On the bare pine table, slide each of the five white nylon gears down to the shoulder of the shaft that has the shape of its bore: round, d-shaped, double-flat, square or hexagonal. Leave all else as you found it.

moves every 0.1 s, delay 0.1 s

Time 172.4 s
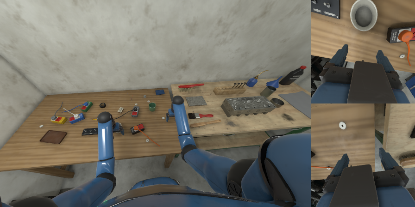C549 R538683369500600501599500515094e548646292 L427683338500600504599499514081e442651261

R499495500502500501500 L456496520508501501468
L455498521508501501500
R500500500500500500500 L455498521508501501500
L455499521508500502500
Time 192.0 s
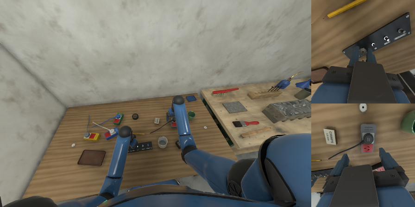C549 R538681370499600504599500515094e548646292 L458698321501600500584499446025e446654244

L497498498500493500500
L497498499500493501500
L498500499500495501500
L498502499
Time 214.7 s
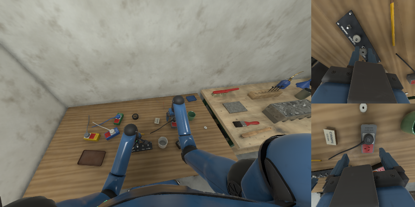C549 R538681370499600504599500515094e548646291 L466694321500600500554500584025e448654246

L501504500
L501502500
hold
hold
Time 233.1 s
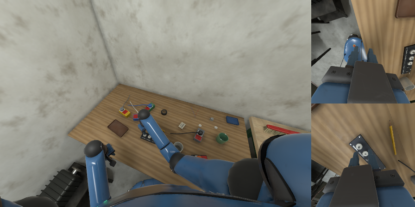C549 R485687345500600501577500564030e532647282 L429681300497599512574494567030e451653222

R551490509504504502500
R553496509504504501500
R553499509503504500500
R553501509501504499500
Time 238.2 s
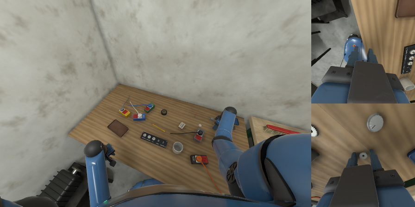C549 R634706364499600500585501553039e587633300 L429681300497599512574494567030e451653221

R500501500500500500460
hold
hold
hold
hold
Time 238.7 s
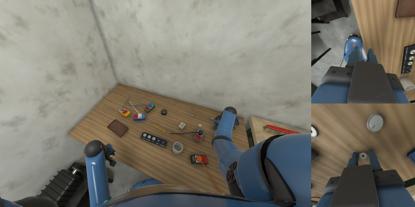C549 R634706364500600500585500553029e587633301 L429681300497599512574494567030e451653222

hold
hold
R499501500500500500500
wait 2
R498485499500501500500
R496469499500502500500
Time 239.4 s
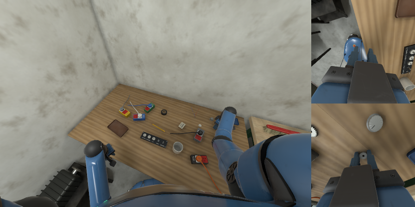C549 R634705364500600500585500553025e587634301 L429681300497599512574494567030e451653222

R490459498500505500500
R481457495500508500500
R470462492500510500500
R461471490499510501500
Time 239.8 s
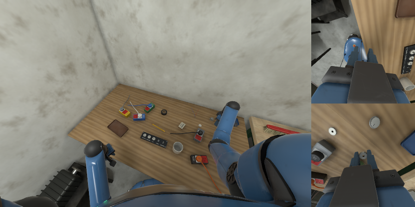C549 R627688362501600501589499545025e583638297 L429681300497599512574494567030e451653221

R454483489499510501500
R451492489500510501500
R450497489502510500500
R449499489503510499500
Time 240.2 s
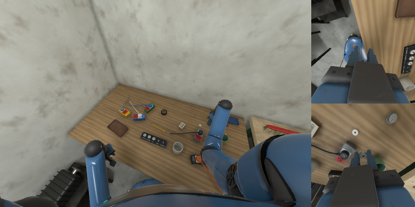C549 R607681357501600501595499531025e573644290 L429681300497599512574494567030e451653221

R449500488504510500500
R450500488504510500500
R449500489503510501500
R449500489503510502500
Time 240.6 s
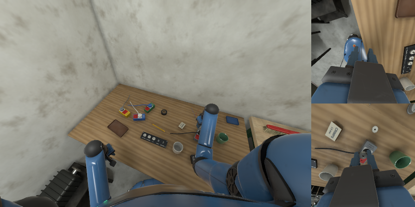C549 R585681352503600507599496515025e561650279 L429681300497599512574494567030e451653222

R449501489503510502500
R450501489502509502500
R449500488501509503500
R449500488501510504500
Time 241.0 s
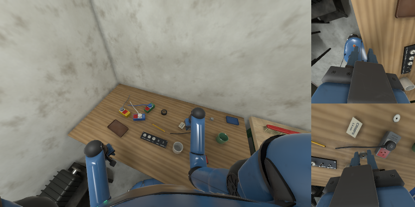C549 R562681347502599510600498500025e555653269 L429681300497599512574494567030e451653222

R449500488501510504500
R449500488500510504500
R449500489499510504500
R449501488499509503500
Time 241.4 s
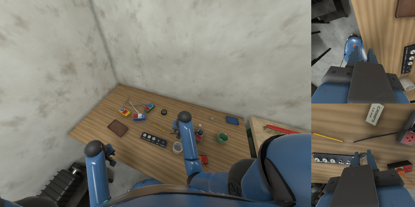C549 R539681342499599511599503485025e552654263 L429681300497599512574494567030e451653222

R449504488498509503500
R450509488496510502500
R455518488493510500500
R462526489492509498500
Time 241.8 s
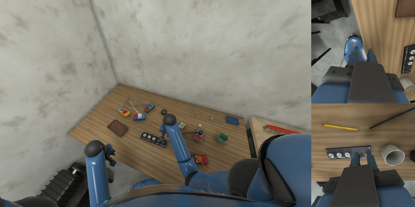C549 R517684336498600507595504470025e549654263 L429681300497599512574494567030e451653222

R474527493494507499500
R486523497498505500500
R494515499
R498508499
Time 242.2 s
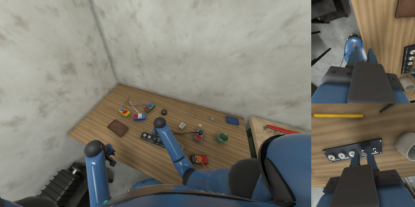C549 R508695334500600500592500461025e546653266 L429681300497599512574494567030e451653221

R499504499
R499502500
hold
hold
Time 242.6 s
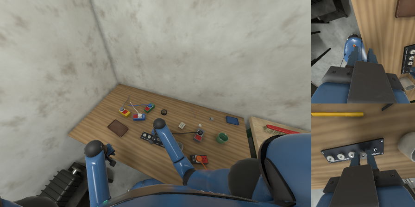C549 R507697334500600500592500461025e546653265 L429681300497599512574494567030e451653222

hold
R501500500
hold
hold
hold
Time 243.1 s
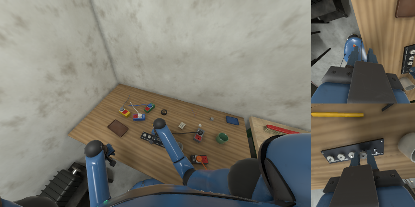C549 R507697334500600500592500461025e546653265 L429681300497599512574494567030e451653222

R500501499500502500500
R500502497500503500500
R500501498500503500500
R500501499
R500502500500501500500
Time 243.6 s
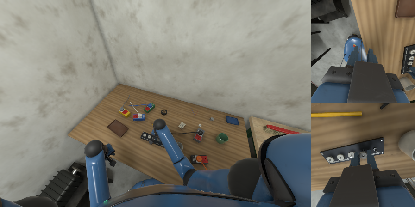C549 R507697333500600500591500458025e547653265 L429681300497599512574494567030e451653221

R500502500
R500502500500497500500
R500503500500493500500
R500503500500492500500
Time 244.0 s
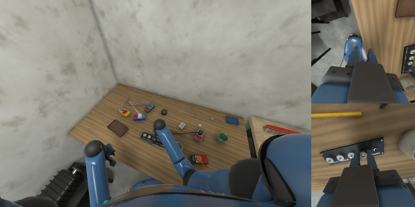C549 R507698333500600500591500459025e547653265 L429681300497599512574494567030e451653222

R500502500500494500500
R501502500500499500500
R500501500500504500500
R500500500500504500500
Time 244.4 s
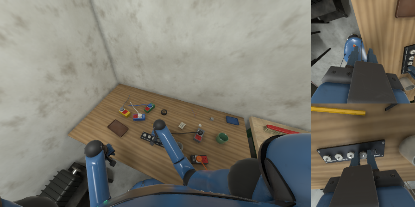C549 R507699333500600500594500466025e547653265 L429681300497599512574494567030e451653222

hold
hold
R500503500
R500506500
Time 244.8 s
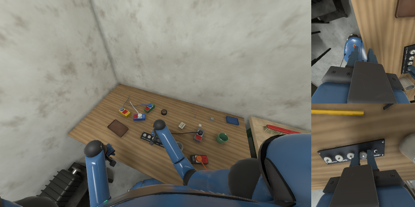C549 R507699333500600500593500463025e547653265 L429681300497599512574494567030e451653221

R500505500
R500504500
hold
hold
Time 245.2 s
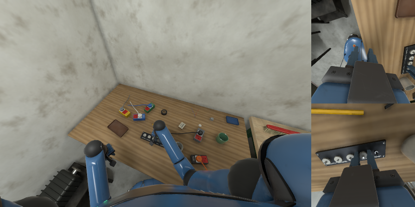C549 R507702333500600500593500463025e547653264 L429681300497599512574494567030e451653222

R500501500500500500510
R500501500500500500505
hold
hold
hold
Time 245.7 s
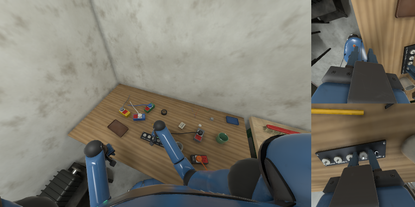C549 R507702333500600500593500463030e547653264 L429681300497599512574494567030e451653222

hold
hold
R500499500
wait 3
R500490500
R501479500500500500510
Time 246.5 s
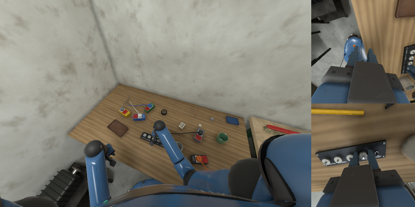C549 R507702333500600500593500463030e547653264 L429681300497599512574494567030e451653221

R505472502
R511469505
R522469510504500502500
R533472516508500503500
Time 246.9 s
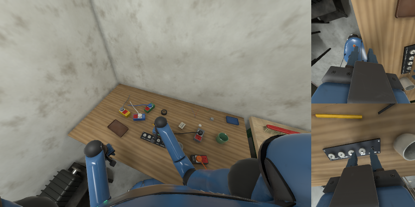C549 R510690334500600501593500463040e546653266 L429681300497599512574494567030e451653222

R542481519506500502500
R547490520504500500500
R548496520
R548499520500501498500
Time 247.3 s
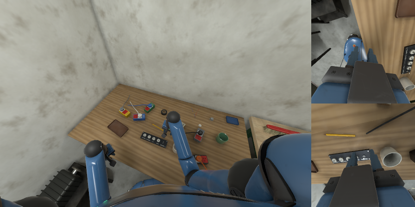C549 R527681342496599510593507463040e549653266 L429681300497599512574494567030e451653222

R548500520500501497500
R549501520500500497500
R549501520499500498500
R549500520498500498500
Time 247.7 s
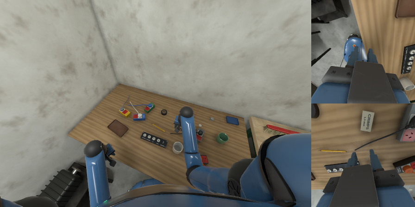C549 R549681351499600510593505463040e552653271 L429681300497599512574494567030e451653221

R549500519497500498500
R548500519497500499500
R548501520496500499500
R548501520496500499500
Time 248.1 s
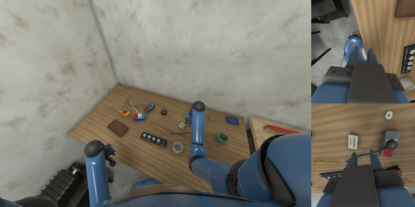C549 R570681359500600505593502463040e558650282 L429681300497599512574494567030e451653221

R548504519497500500500
R547510518498500500500
R542520517
R535528515
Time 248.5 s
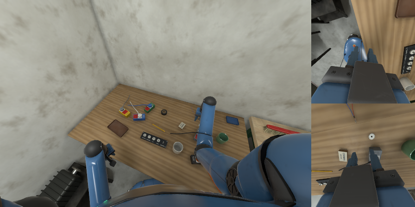C549 R591683368499600500593501463040e567644294 L429681300497599512574494567030e451653221

R523528510
R512523505
R504516502
R501508500
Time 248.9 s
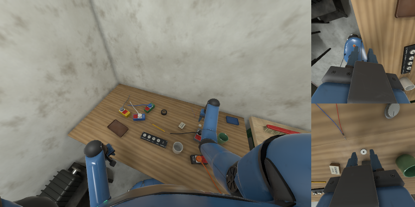C549 R602695372500600500593500463040e572640299 L429681300497599512574494567030e451653221

R500503500
R500502500
hold
hold
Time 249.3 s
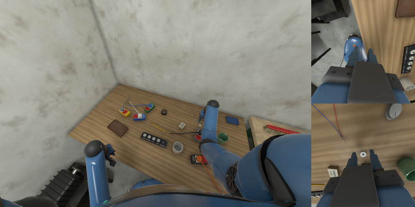C549 R603697372500600500593500463040e572640299 L429681300497599512574494567030e451653222

hold
R497505495
R494511490
R494515491
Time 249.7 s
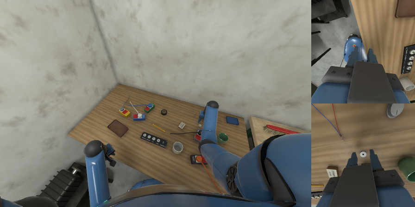C549 R602699371500600500593500463040e571641298 L429681300497599512574494567030e451653221

R496515494
R498512497
R499509499
R500505500
